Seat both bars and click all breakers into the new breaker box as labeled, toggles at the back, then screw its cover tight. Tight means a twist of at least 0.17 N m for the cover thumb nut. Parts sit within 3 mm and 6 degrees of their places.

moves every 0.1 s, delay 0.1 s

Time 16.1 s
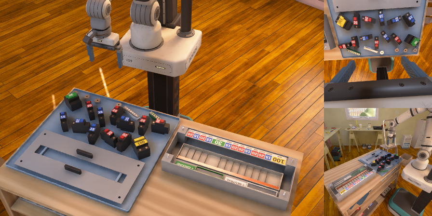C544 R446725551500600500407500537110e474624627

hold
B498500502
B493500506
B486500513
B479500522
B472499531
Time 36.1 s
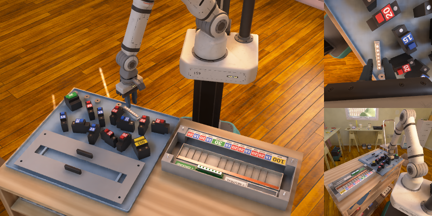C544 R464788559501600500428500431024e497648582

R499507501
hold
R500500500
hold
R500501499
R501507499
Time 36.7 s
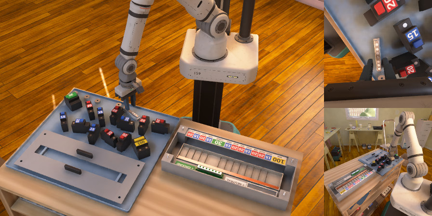C544 R463791560500600500428500430024e496649582

R501513499
R501516500
R500515500
R500511500
R500507500499500500476
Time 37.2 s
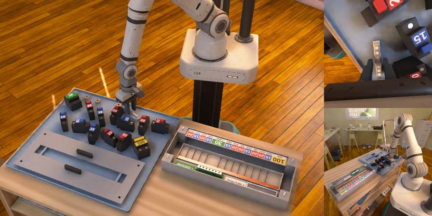C544 R463798559500600500428500430024e493653579

hold
R500501500
hold
hold
hold
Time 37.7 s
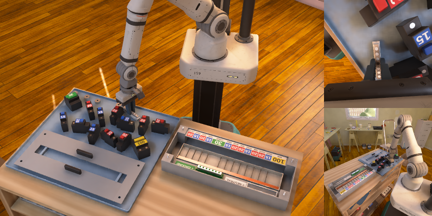C544 R463799559500600499428500430011e492655579

R500499500
R500492500
R500481500
R501465499
R504454497
R513454489
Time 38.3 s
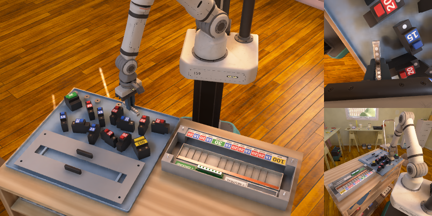C544 R464789559500600499428500430011e496649582

R523460479501499500500
R535471468501497500500
R543481462500496500500
R547491459500495499500
R547497458499495499500
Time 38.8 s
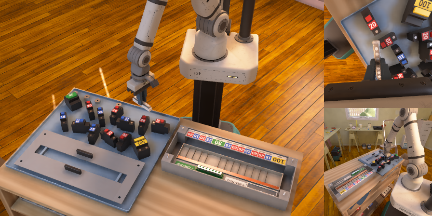C544 R480773545499600500431500428011e514638583

R547502457499495499500
R548504457499495500500
R548506457500495500500
R548507457500495499500
R548507457500495499500
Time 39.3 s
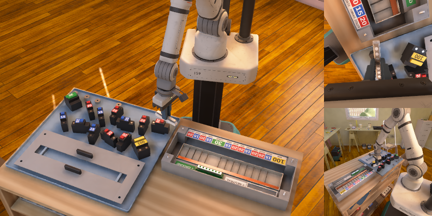C544 R504774524499600500438500422011e527639572

R548507457499495499500
R548507457499495500500
R548507457499495500500
R548507457500494499500
R548507457500494499500
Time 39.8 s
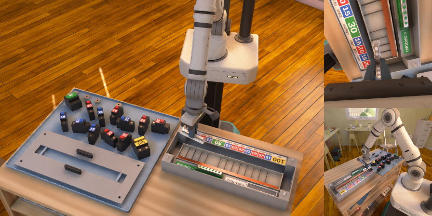C544 R529777502500600500445500416011e539645558

R548507457500495499500
R548507457499495500500
R548507457499495500500
R547507457499495500500
R547506458500495499500
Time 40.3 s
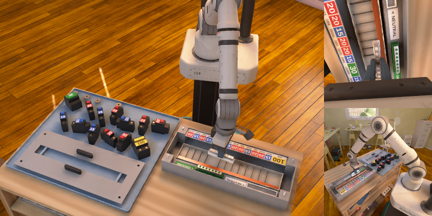C544 R557781478500600500455500411011e555658544

R547506458500496499500
R547506459499497500500
R545507460499497500500
R538507466
R529508473
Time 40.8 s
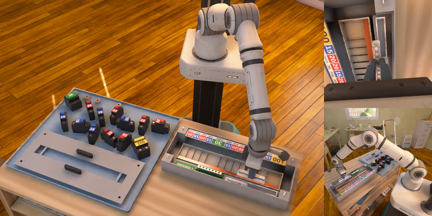C544 R580784457500600501460500408011e568675533

R518509484
R509509492
R503506497
hold
hold
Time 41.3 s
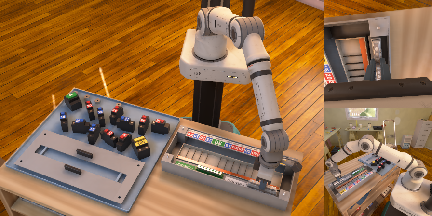C544 R586788453500600500460500408011e571682530

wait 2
R500501501
R500502501
R500503500
R500505500
R500508500
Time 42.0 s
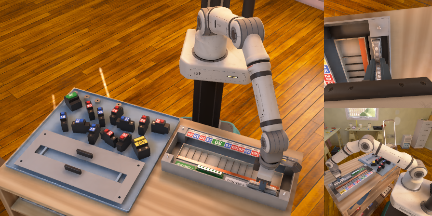C544 R585789453500600500460500408011e571682530

R500511501
R500513501
R500518501
R500521501
R500524501
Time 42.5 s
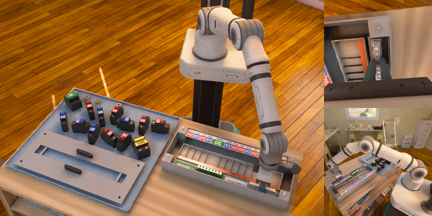C544 R586791453500600499460500408011e571684529

R500525501
hold
hold
R500513501
R500502501501500500510
R500500501
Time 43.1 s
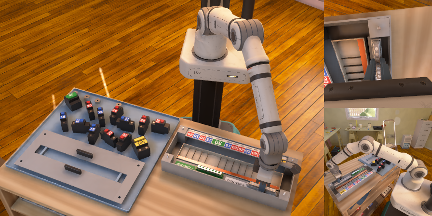C544 R586791453500600500460500408011e571684529

hold
R500499500
R500497500
R500490500
R499482501
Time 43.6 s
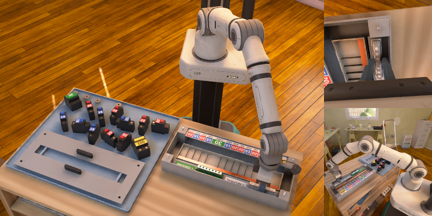C544 R586790453500600500460500408021e571683530

R493474504500501500500
R483472508500505500531
R467476516500516500500
R452484523500527500500
R443493528500535500500
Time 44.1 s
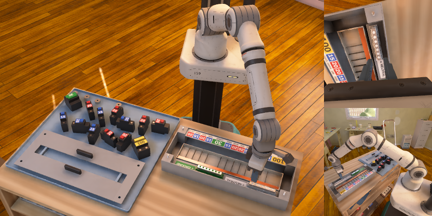C544 R576779457500600500447500415030e566673534

R441498529500539500500
R442501530501541500500
R442501529501542500500
R441501529500541500500
R441500529500541501500
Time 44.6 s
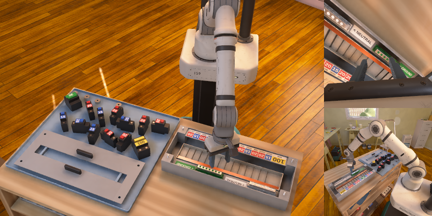C544 R542778473501600500402501478052e547659543

R441500530501541501500
R441501530501541500500
R441501529500541500500
R441501529500542500500
R441501530500542501500
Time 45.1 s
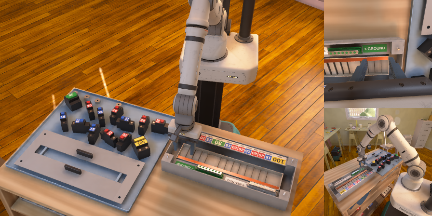C544 R515778487501600500410501543052e534655549

R441501529500540501500
R442501529501535500500
R445501528501529500500
R452503524500519500500
R462504519500510501500
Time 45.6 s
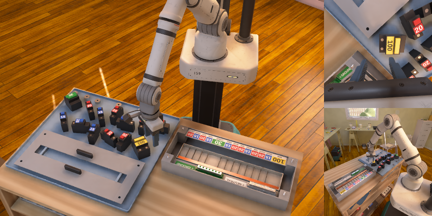C544 R483779503501600500455501589052e515654557

R476507512
R488508506
R496506502
R499502501500500500500
hold
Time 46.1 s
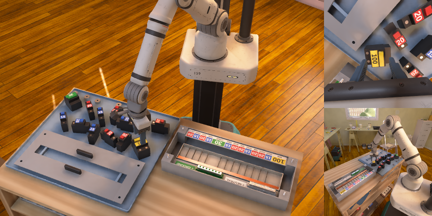C544 R476782506500600500457500591052e511656558

hold
R500506499
R500513500
R500517500
R500515500
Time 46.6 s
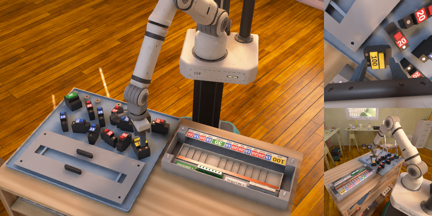C544 R476786506500600500458500591052e510657557

R500511500
R500507500500500500460
R501504500500500500460
R501501500500500500460
R500499500500500500460
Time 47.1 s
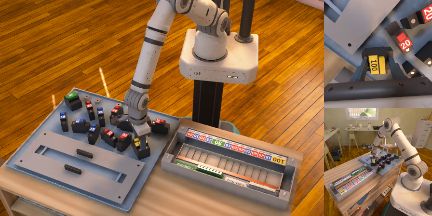C544 R476790506500600500458500591045e509661555

R500499501500500500460
hold
R500498500
R501491500
R503481499500499500500
R510467497500497500500
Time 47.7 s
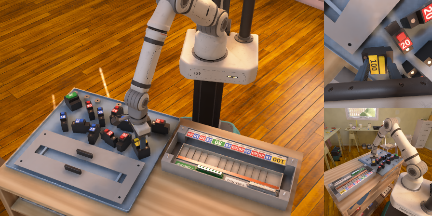C544 R476789506500600500458500591039e509660555

R520457493500494500500
R535457488500486500500
R547465484500477500500
R554477482500469500500
R557485481500465500500
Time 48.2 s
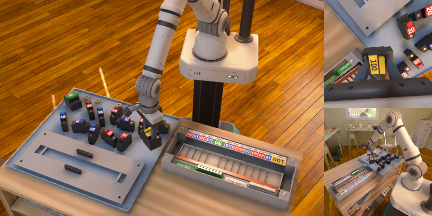C544 R492770500500600500436500577039e524647560

R559492481500463500500
R560496480500463500500
R560501480500463499500
R560503479500462499500
R560505480500462499500
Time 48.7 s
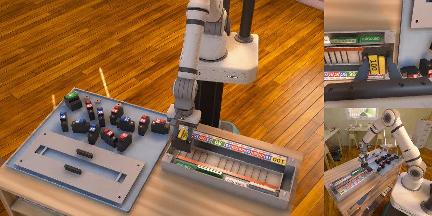C544 R523767491500600500402500521039e540647556

R560507480500463500500
R559508480500463500500
R559508480499463500500
R559508480499463499500
R560508481500463499500
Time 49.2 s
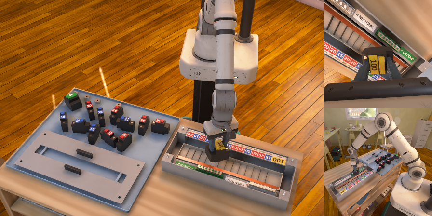C544 R551771481500600500408500461039e552651550

R559508480500463500500
R559508480500465500500
R558508481500470500500
R555508482500477499500
R547508485499486499500
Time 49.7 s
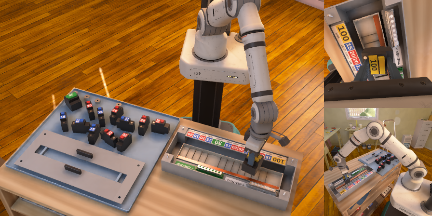C544 R585776470500600501452500412039e571663541

R537508488499494499500
R522508493
R510508496500500500500
R503505499
R501501500
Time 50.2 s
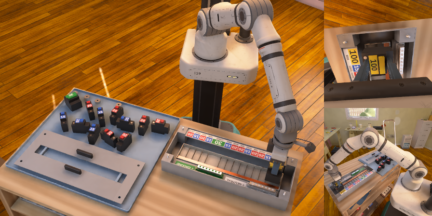C544 R599781466500600500460500408039e577670539

hold
hold
hold
R500501500
R501504499
R501506499
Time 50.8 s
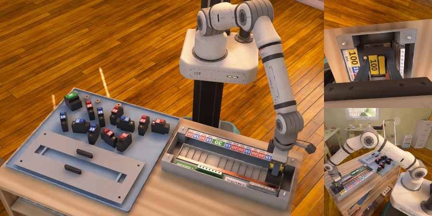C544 R599782466500600500460500408039e577670538

R500507500
R500508501
R500509501
R500510500
R500510500
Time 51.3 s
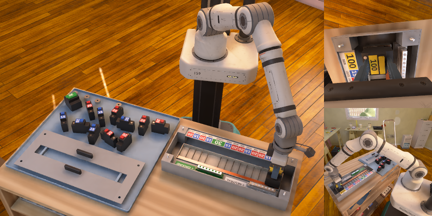C544 R599786466500600500460500408039e578673537

R500510500
R500514500
R500519500
R500523500
R500524500
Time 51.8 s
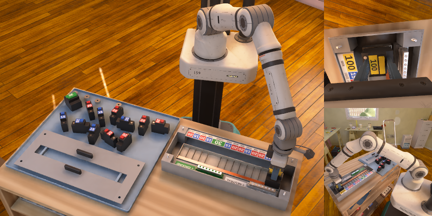C544 R599788466500600500460500408039e578675536

hold
hold
R500511500
R500502500500500500513
R500500500
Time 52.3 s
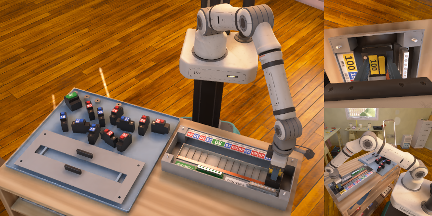C544 R599788466500600500460500408039e578674536

hold
hold
R499498500
R498491501
R493483503
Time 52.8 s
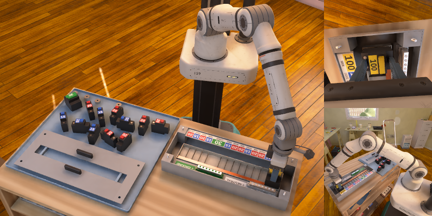C544 R599787465500600500460500408052e578674536

R480478508
R464477512
R450483517500499500500
R442490521500498500500
R439496522500498500500
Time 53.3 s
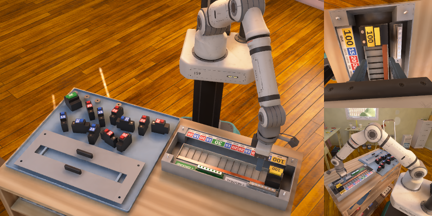C544 R582778471500600500461500408052e570663541

R439499522500498500500
R439501522
R439501523501498501500
R439500522
R439500522500498501500
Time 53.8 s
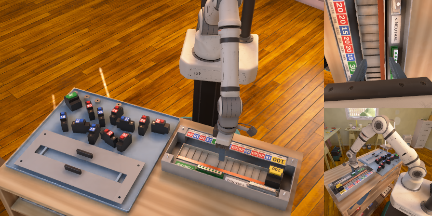C544 R547778484500600500464500407052e550653548

R439500522500498500500
R439501522500498500500
R438500522
R438501522500498501500
R439500522
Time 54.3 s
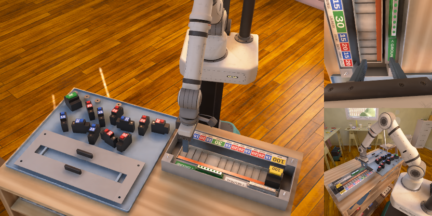C544 R515778495501600499467500405052e533650554

R439501522501498500500
R439501522501498500500
R439501522500498501500
R439500522
R439500522500498501500
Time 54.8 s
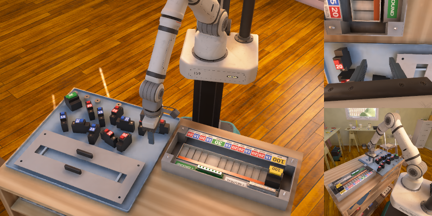C544 R484778506500600500470500404052e516652559

R439501522
R439501522500498500500
R439501522
R439500522500499501500
R440501522500499501500
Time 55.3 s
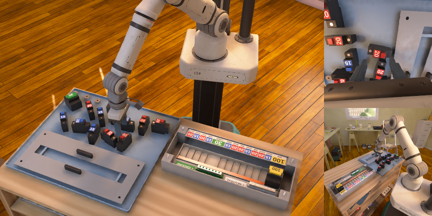C544 R455779516501600499473500404052e502656564

R442501521
R450502518
R460504514
R476507509
R488508505
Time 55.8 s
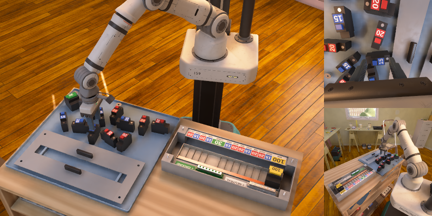C544 R429780525500600499474499403052e488665570

R496506501
hold
hold
R500500500500499500500
hold
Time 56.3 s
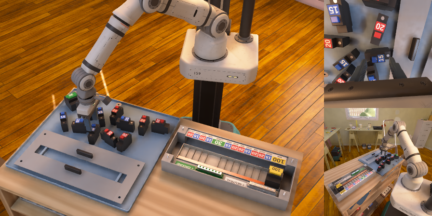C544 R427782525500600499474499403052e486667570

hold
R501506501
R501513501
R501517500
R500515500500501500500
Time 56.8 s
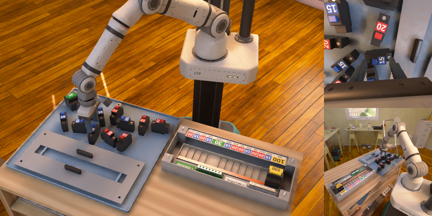C544 R427786525500600499475500403052e485669569

R500511500
R500507500500500500460
R500503500500500500460
R500500500500500500460
R500500500500500500460
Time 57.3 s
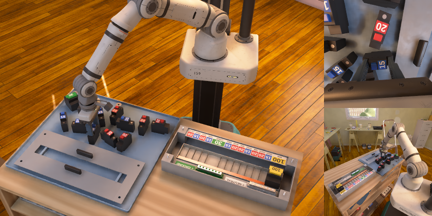C544 R428790525500600500474500403040e484672568

R500500500500500500490
R500500500500500500490
R500498500500500500490
R500491500
R500481500
R501466500
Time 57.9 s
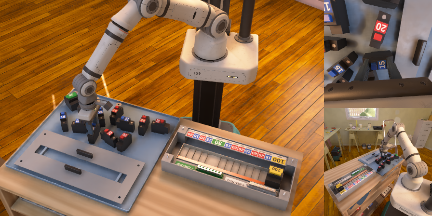C544 R427788525500600500474500403039e484671568

R505455499500501500500
R515453495500504500500
R528460490500508500500
R542471484500518500500
R552480481500528500500
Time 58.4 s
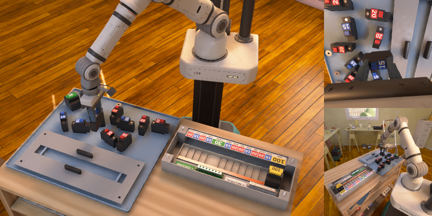C544 R436767523500600499466499406039e493658572

R558489480500535499500
R559496480500539499500
R559501479500540499500
R559504479500540500500
R559505479500541500500
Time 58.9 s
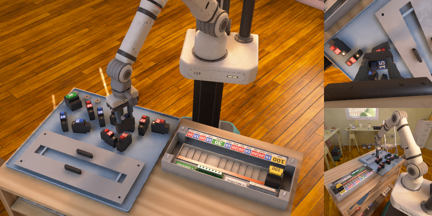C544 R465764512500600500416500446039e509648569

R559506479500541499500
R559506479500541499500
R559506479500541499500
R559506479500540500500
R559506480500540500500
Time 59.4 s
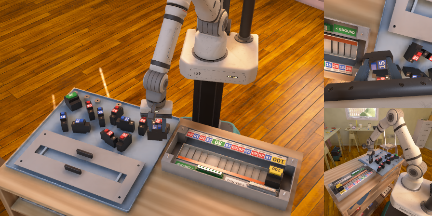C544 R496768502500600500401500516039e524646563

R559506480500541499500
R559506479499541499500
R559506479499541500500
R559506479500541500500
R559506479500541499500
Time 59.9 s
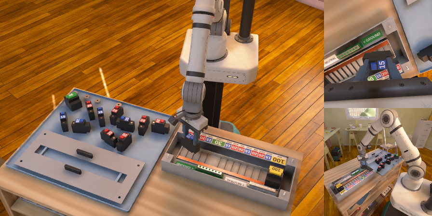C544 R530771490499600500442500582039e542648554

R559507479500540499500
R559507480499540500500
R559506479499540500500
R558506479500538500500
R558506479500533499500
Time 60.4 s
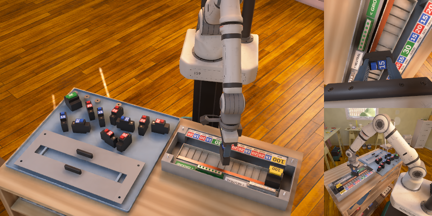C544 R561775479500600500509500600039e557654547

R557506480500527499500
R555506481499521500500
R547507484499513500500
R537508487
R522508492500502499500
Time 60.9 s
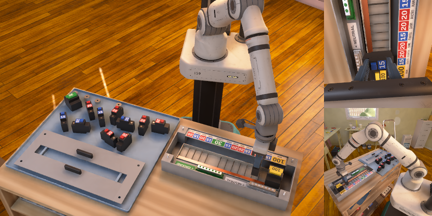C544 R585778471500600500539500592039e569661542

R511508496
R503505499
hold
hold
hold
R500500500
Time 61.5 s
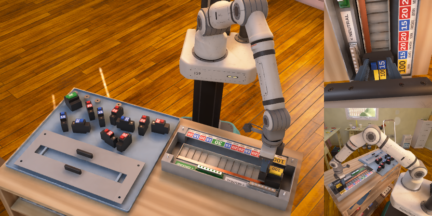C544 R590781470500600500540500592039e572665540

hold
hold
R501502500
R502504500500500501500
R502507500
R501508500
